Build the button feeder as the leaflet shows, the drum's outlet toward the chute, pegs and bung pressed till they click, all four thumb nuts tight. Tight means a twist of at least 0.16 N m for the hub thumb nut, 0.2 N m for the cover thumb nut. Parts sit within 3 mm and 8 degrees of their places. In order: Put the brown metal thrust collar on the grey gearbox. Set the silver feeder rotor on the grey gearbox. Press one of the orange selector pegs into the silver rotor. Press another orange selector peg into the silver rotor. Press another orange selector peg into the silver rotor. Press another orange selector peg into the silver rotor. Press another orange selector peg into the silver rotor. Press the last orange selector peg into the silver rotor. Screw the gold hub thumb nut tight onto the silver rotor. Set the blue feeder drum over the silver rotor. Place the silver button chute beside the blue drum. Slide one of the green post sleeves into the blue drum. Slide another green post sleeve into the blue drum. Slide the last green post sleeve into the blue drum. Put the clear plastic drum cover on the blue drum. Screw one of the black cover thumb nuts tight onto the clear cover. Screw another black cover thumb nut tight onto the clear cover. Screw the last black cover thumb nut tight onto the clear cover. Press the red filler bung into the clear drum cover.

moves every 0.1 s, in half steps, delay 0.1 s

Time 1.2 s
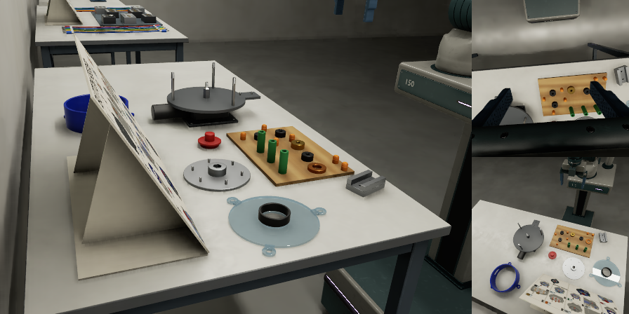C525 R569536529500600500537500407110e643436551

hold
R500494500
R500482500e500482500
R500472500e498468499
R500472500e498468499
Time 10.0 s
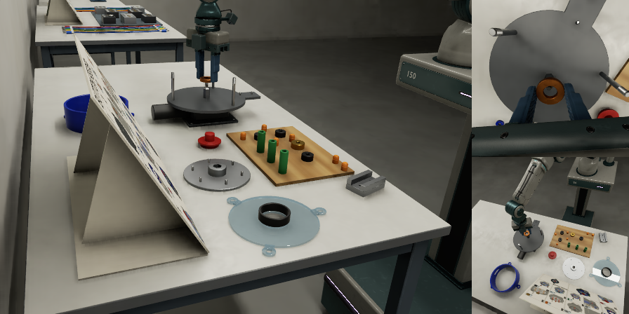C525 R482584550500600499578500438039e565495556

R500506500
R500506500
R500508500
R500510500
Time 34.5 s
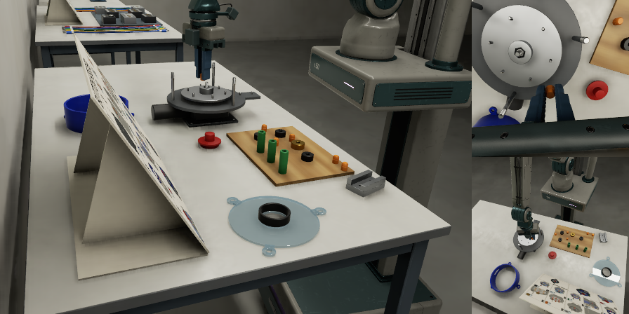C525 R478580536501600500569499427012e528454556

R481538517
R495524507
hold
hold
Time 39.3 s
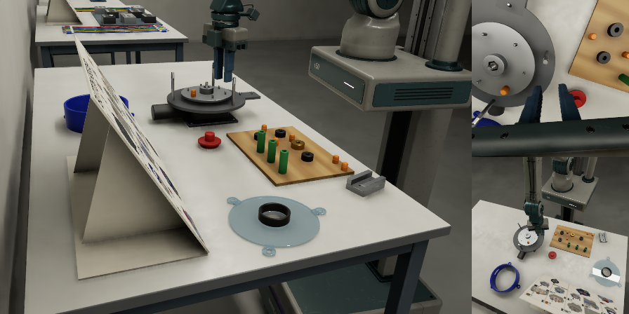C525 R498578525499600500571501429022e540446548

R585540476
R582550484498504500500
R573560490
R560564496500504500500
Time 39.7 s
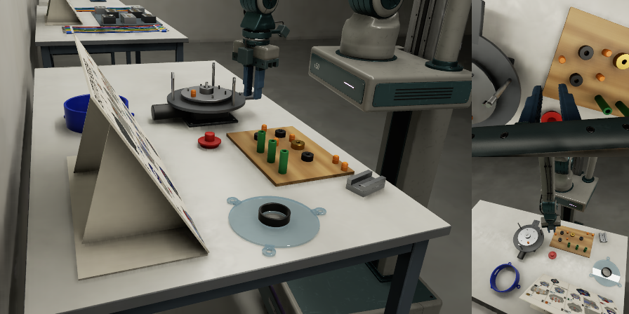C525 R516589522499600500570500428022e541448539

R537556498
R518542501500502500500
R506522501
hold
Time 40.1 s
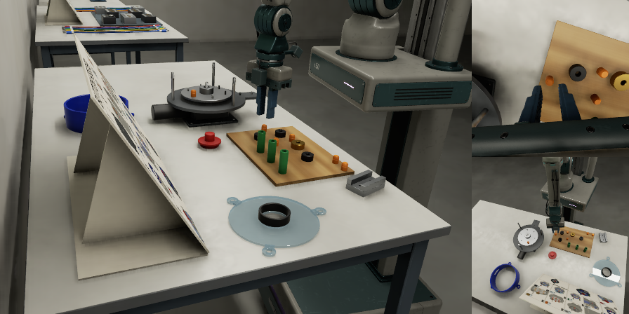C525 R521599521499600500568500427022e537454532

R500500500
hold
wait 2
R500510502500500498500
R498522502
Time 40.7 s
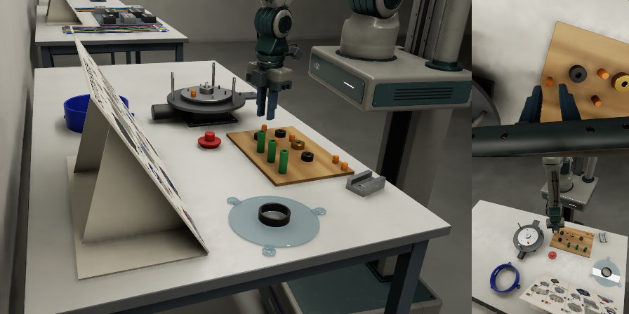C525 R521599521499600500568500427022e536455532

R498528502500500498500
R498528500
R500526500
R502522500
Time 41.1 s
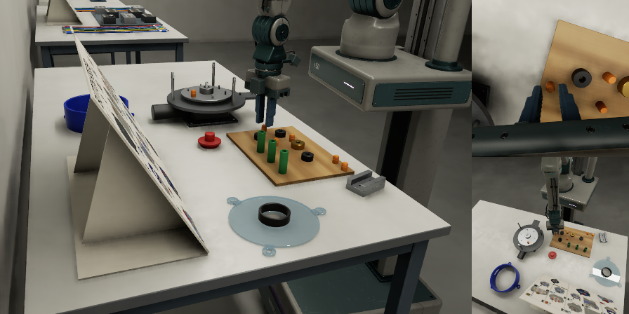C525 R521605522501600500568500427022e531460529

R500514500
hold
hold
R502500500500500500477
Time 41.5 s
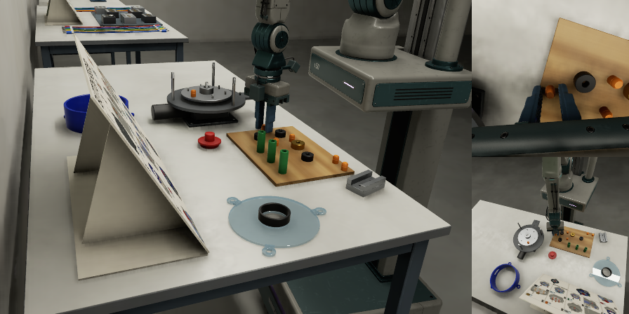C525 R521607522501600500568500427022e530462528

hold
R500500500
hold
hold
hold
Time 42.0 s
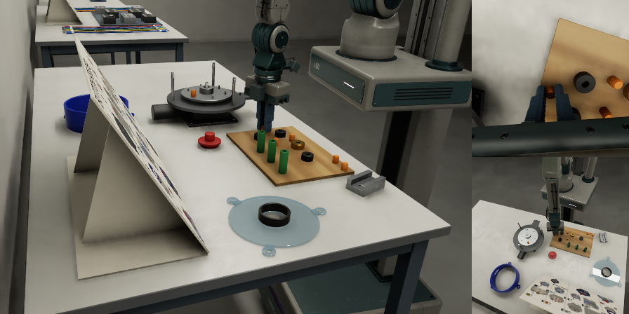C525 R521607522501600500568500427012e530462528

R498480500
R494458501
R484436501500496500500
R467424500500492500500
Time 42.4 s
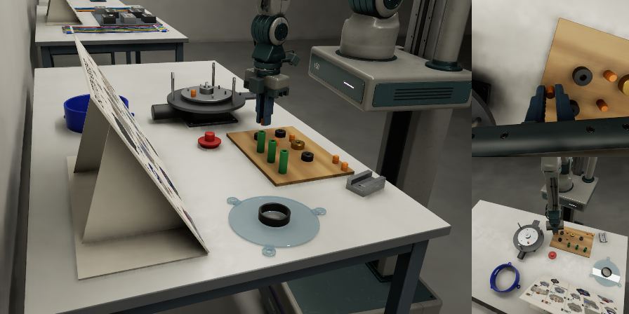C525 R519599522500600500569500428012e535455533

R449422501500488500500
R436426505500486500500
R428436516500488500500
R422448527500490500500
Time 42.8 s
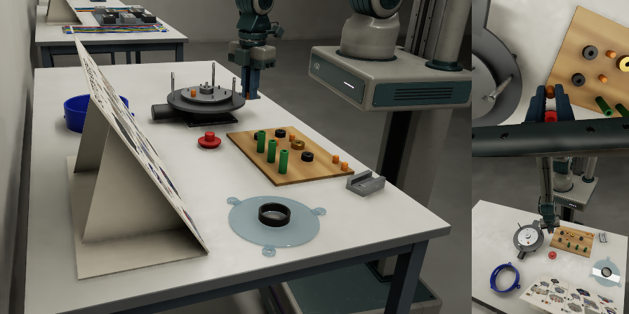C525 R504581524500600500576500435012e540447546

R422468539500490500500
R429486549500492500500
R440510553500494500500
R453530549
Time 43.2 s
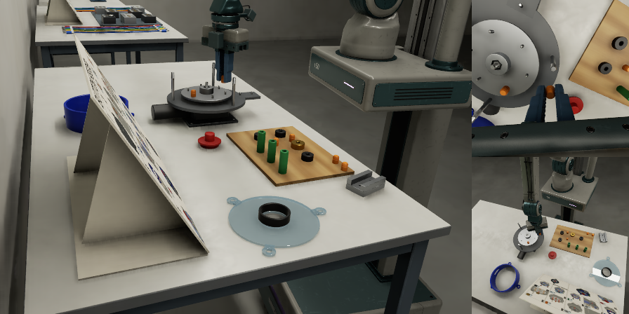C525 R491579533501600500579499439012e535448555

R472540534
R487536518
R495522507
hold
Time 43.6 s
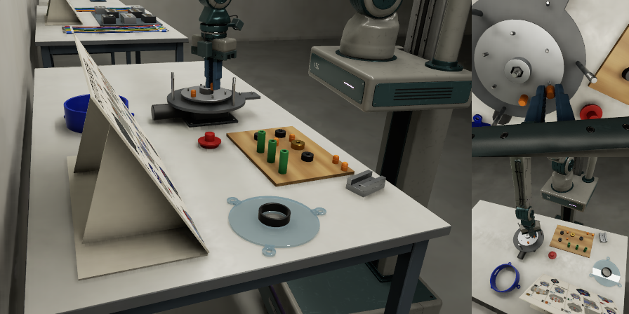C525 R487586538500600500580500440012e529453556

hold
hold
R500502500
R500506500
R500510500500498502500
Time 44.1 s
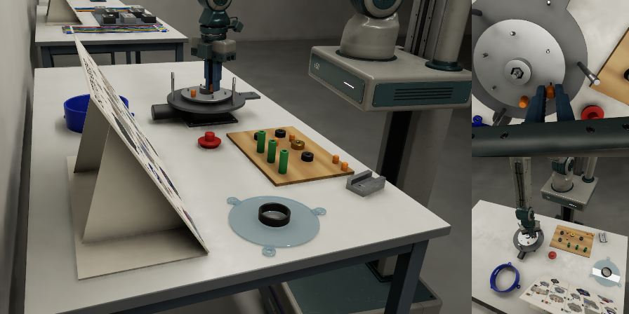C525 R487587538500600500580500440012e528454556

R500510500
R502508500500500500500
R500506500
R500506500
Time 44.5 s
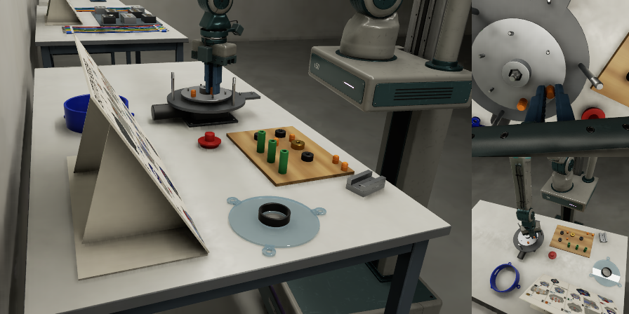C525 R487589538500600500580500440012e527455556

R500506500
hold
R500506500
R500510500
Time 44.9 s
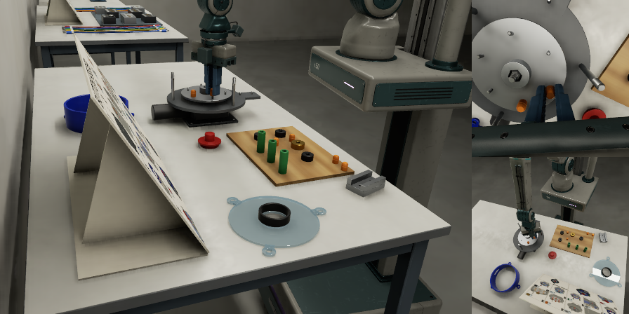C525 R487590538500600500580500440012e527455556

R500514500
R500516498
R500516498
hold
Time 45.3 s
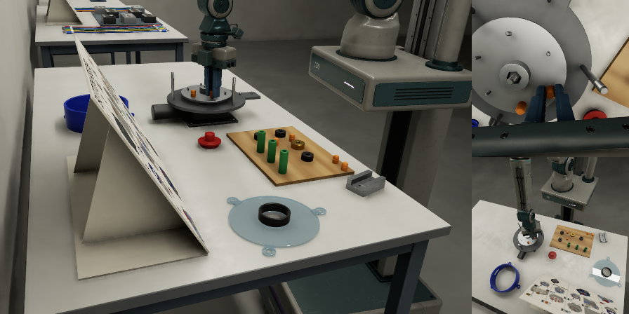C525 R487592538499600500580501440012e526456555

R500508500
R500502500
R500498500
hold
hold
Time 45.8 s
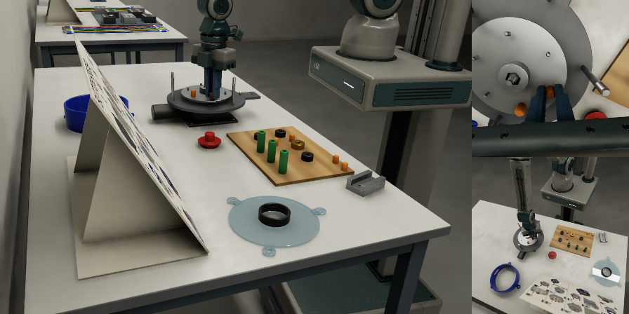C525 R487592538500600500580500440012e526456555

hold
R500500498500500500510
hold
hold
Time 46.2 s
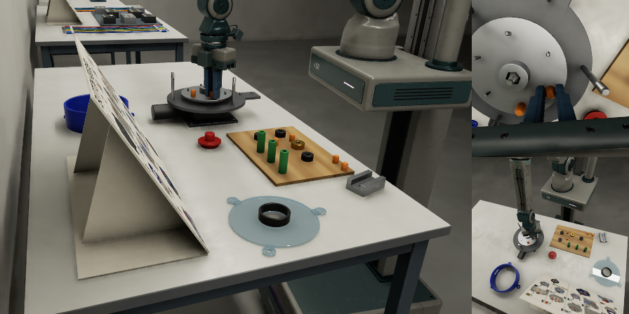C525 R487592538500600500580500440022e526456555

hold
hold
hold
R500480500
R502458498
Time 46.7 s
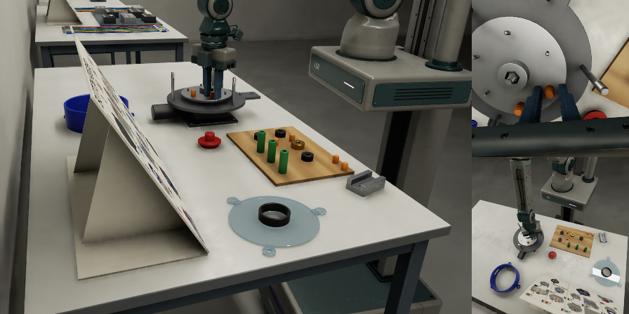C525 R486590538500600500580500440022e527455555

R512444488
R524442470500502500500
R539452448500504500500
R556466435500504500500
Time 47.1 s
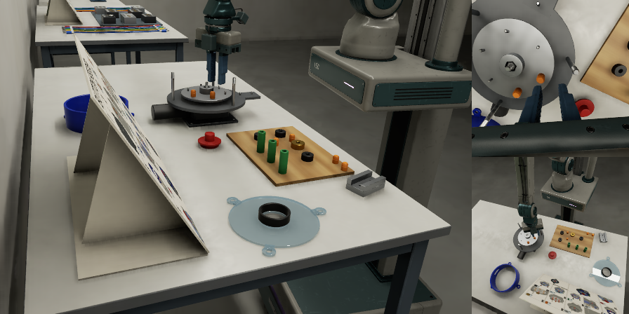C525 R492578531499600500579500439022e537447554

R567484428
R571502429
R573518431
R574526434
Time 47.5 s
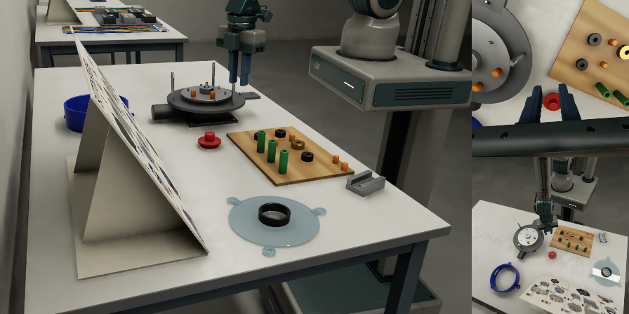C525 R507578516499600500579501438022e544445544

R574536438498498498500
R569546441498496498500
R559558449
R550564460500498500500
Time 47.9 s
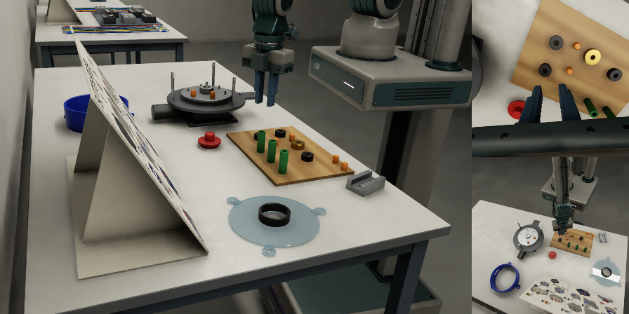C525 R522588503500600500580500439022e544449531

R533558475
R516544489
R505524497
hold
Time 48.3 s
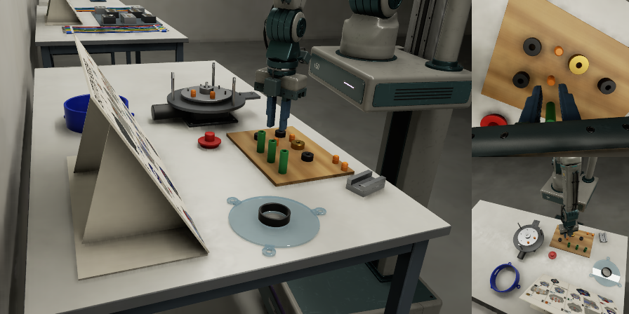C525 R527598500500600500580500440022e542456521

hold
R500500500
R500502500
R500512500
R502522500
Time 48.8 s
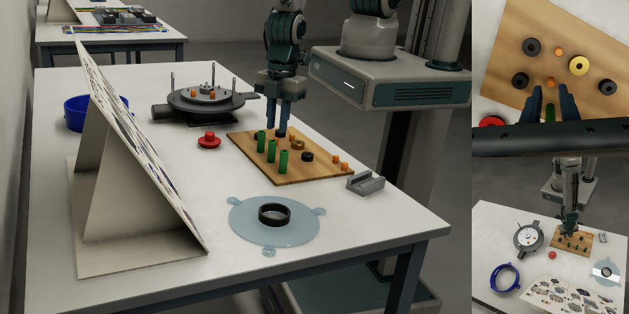C525 R527598500500600500580500440022e542456521

R502528498
R500528500
R498526502
R500524502
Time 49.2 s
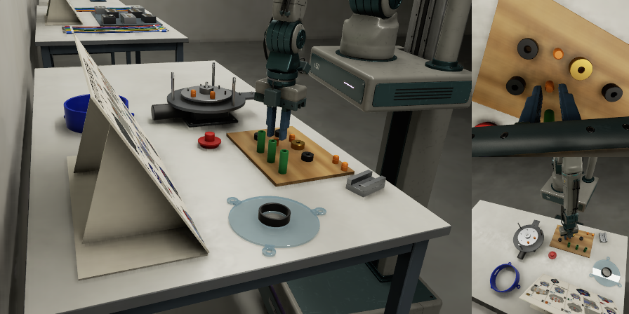C525 R527604500500600500580500440022e539461517

R500514500
hold
R500500500
R500500500500500500477
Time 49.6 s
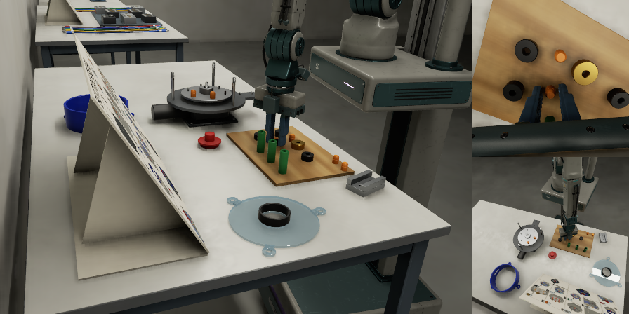C525 R527607500500600500580500440022e538463515

hold
hold
hold
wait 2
R500480502
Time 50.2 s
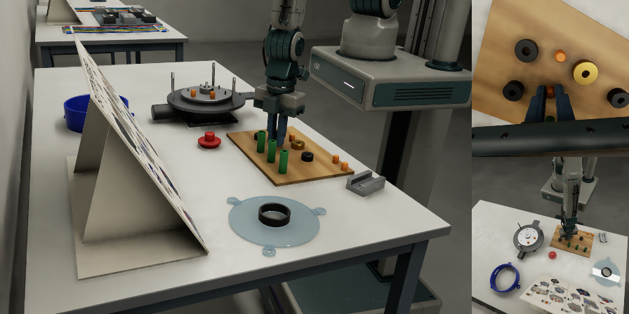C525 R527607500500600500580500440013e538463515

R497458508
R488438522500502500500
R479426537500504500500
R471424550500504500500
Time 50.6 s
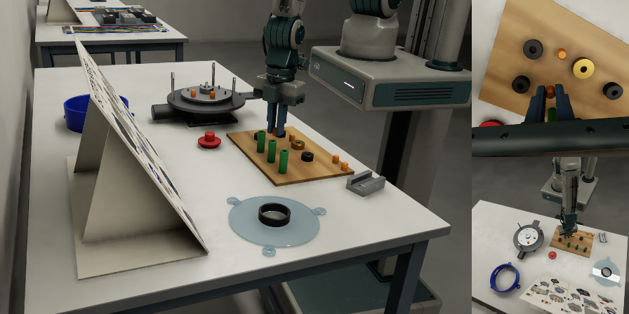C525 R525597503500600500579500439013e542453526

R467428561500506500500
R462434567500506498500
R457440570502506498500
R455448573502508500500
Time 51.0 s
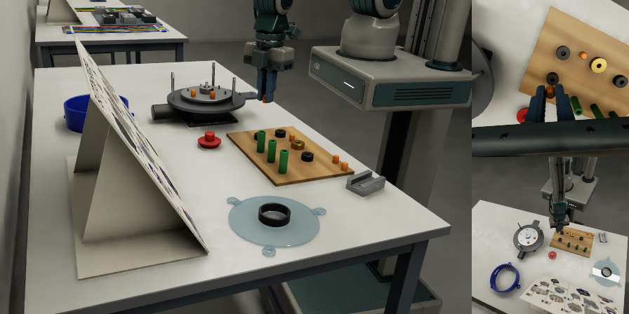C525 R517581516500600500577500436013e547443545

R454454577500508500500
R450464581500508500500
R445478582500508500500
R445500574502508500500
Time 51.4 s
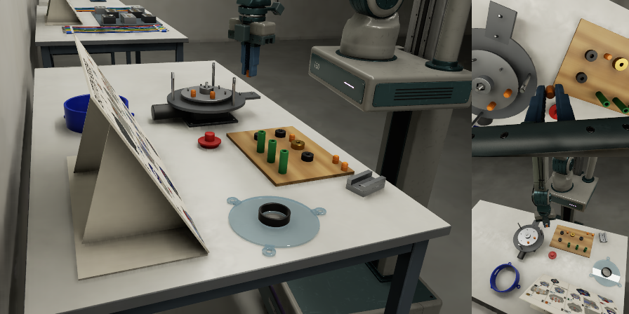C525 R507572533500600500573500431013e549440557

R448522566502508500500
R459546552500506500500
R469560537500504500500
R482556519
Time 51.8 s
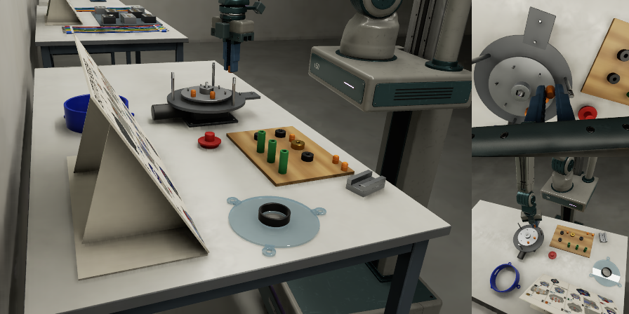C525 R496579546501600500569499428013e538446561

R495544507502502502500
R500524502
hold
hold
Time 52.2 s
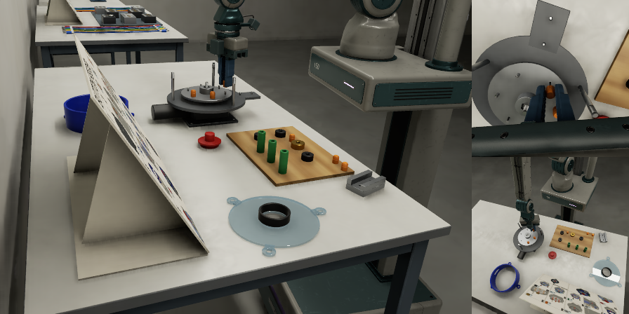C525 R495587548500600501568501427013e533450560

hold
R500502500
R500508500498500500500
R500510500
R500510500
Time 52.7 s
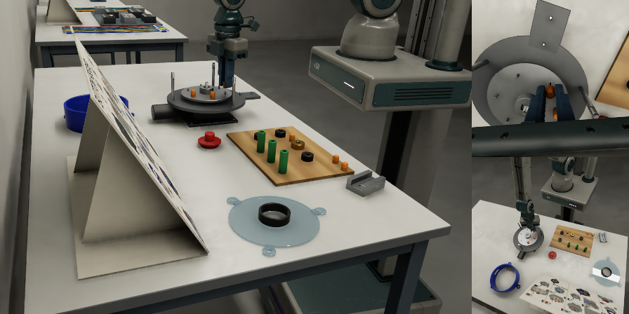C525 R495588548500600500568500427013e532450560

R500508500
R500506500
R500506500
R500506500
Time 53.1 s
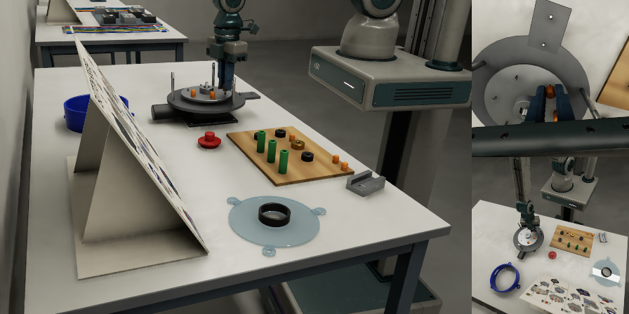C525 R495589548500600500568500427013e531451560

R500504500
R500506500
R500510500
R500514500
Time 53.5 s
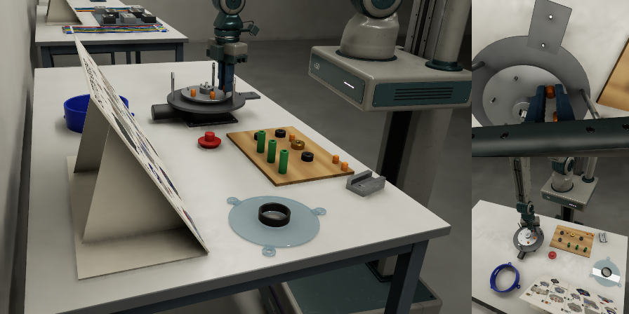C525 R495590548500600500568500427013e530452560

R500516500
R500516500
R500514500500500498500
R500508500
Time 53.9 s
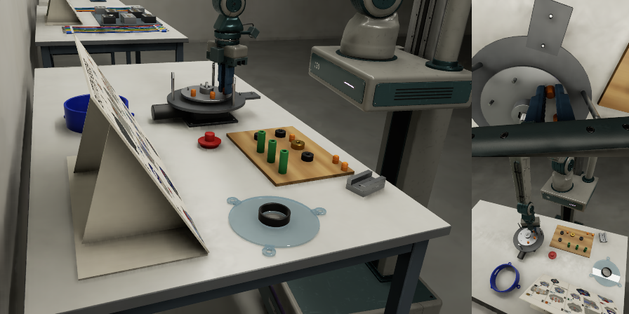C525 R495592548500600500568500427013e529453559

R500502500
R500500500
hold
R500500500
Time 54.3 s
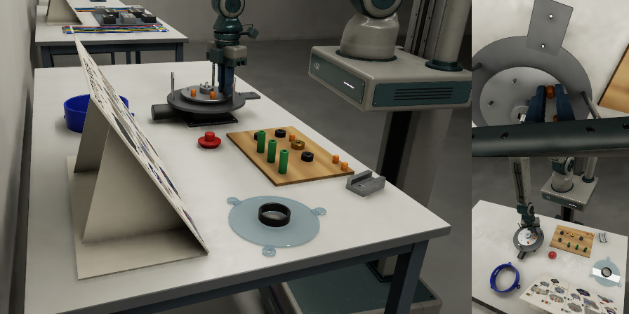C525 R495592548500600500568500427013e529453559

hold
hold
R500500500500500500510
hold
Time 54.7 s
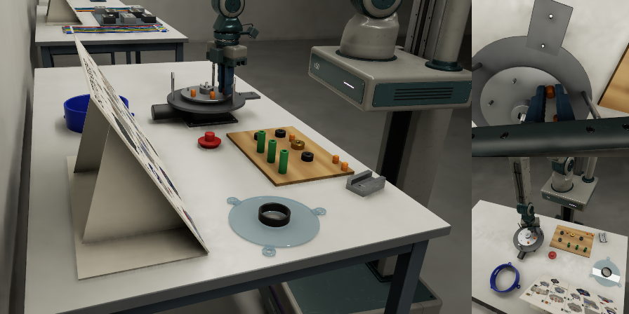C525 R495592548500600500568500427013e529453559

hold
hold
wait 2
R500478500
R502456498500498500500
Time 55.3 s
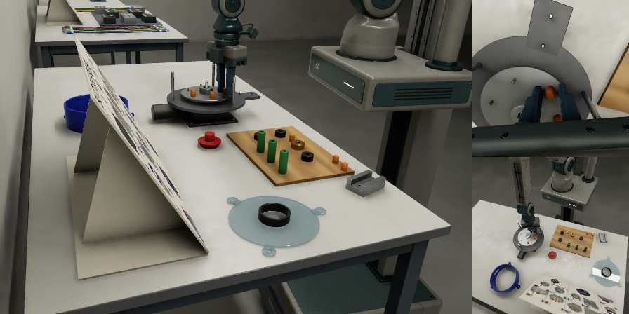C525 R495591548500600500568500427023e530452560

R515442495500490500500
R528442489500480500500
R540450479500474500500
R550464468500470500500
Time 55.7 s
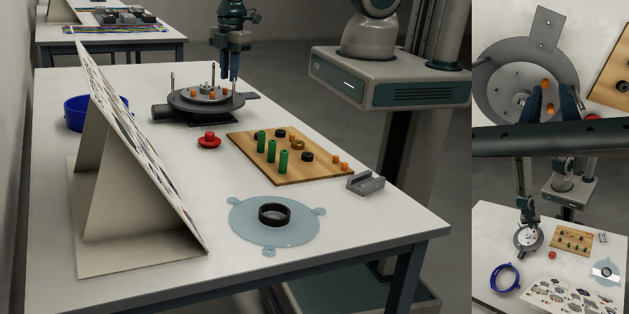C525 R499579546500600500575500434023e542444561

R556480455500466500500
R562492446500466500500
R563504438498464500500
R564514434500464500500
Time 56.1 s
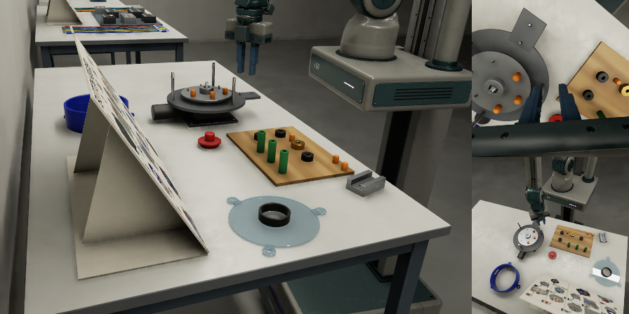C525 R512575536499600500589500455023e549440557

R563524432500464498500
R563532430500464498500
R561540429498464500500
R561546429498466500500
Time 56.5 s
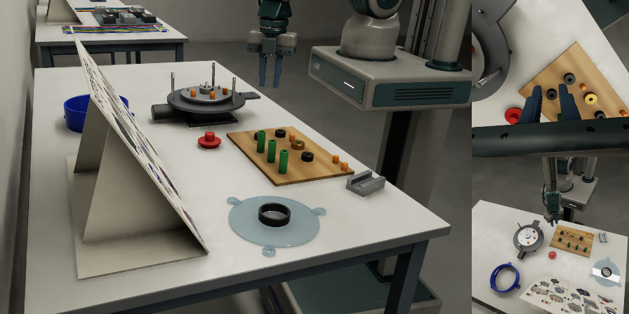C525 R526581521500600500598500482023e548442545

R554556434500470500500
R544562447500474500500
R528558466500482500500
R513544486500492500500
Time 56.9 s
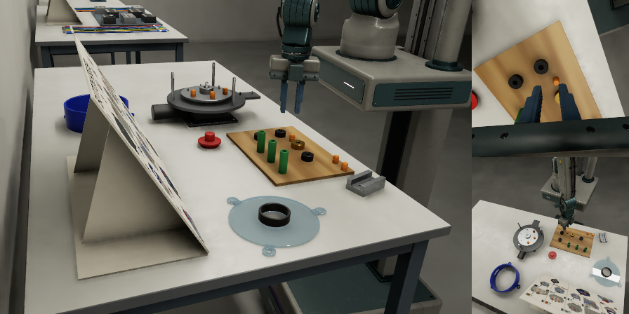C525 R537594508500600500600500503023e546451525

R505524497
hold
R500500500
hold
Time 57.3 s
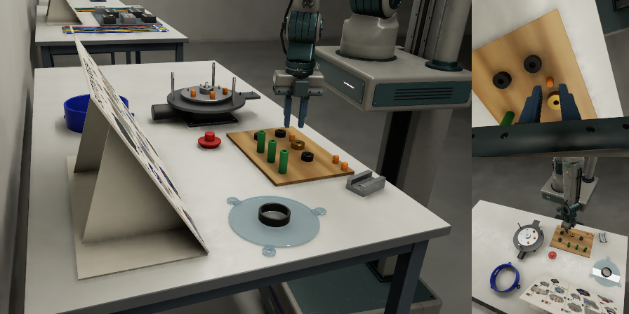C525 R537598507500600500600500505023e546453521

R500502500
R500512500
R498522502
R498526500
R500528500
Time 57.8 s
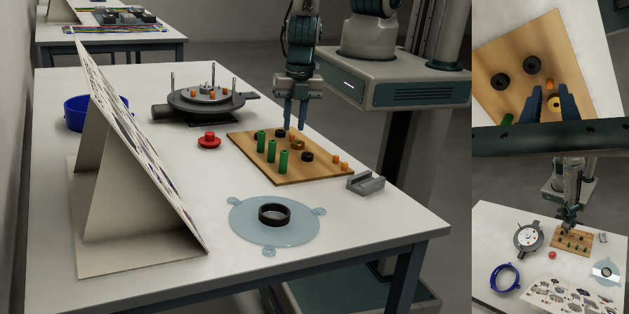C525 R537602507500600500600500505023e544457517

R500526500
R500524502
R500514500
hold
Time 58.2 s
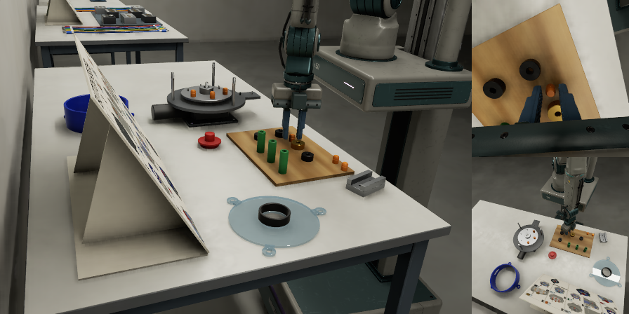C525 R537607507500600500600500505023e543461513

hold
R500500502500498500477
hold
hold
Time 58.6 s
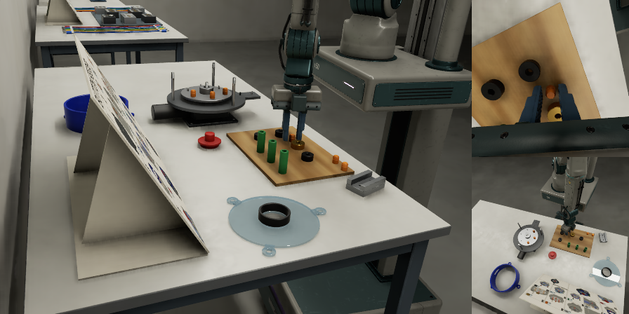C525 R537607507500600500600500506012e543461513

hold
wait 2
R500480502
R495456507
R481438525
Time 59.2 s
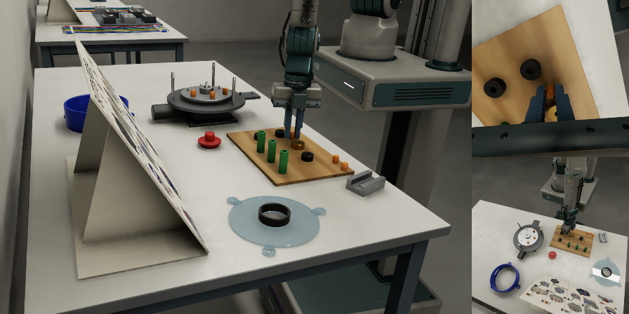C525 R537603508500600500600500506013e544457517

R468430543498502500500
R458434558
R450440566
R445448570
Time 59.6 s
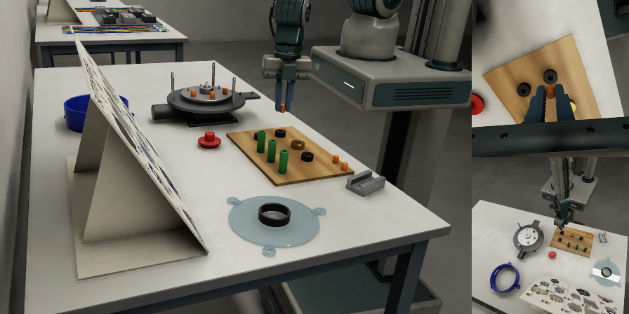C525 R528588519500600499600500505013e543446542

R441452573
R436460574
R434466576
R434472576
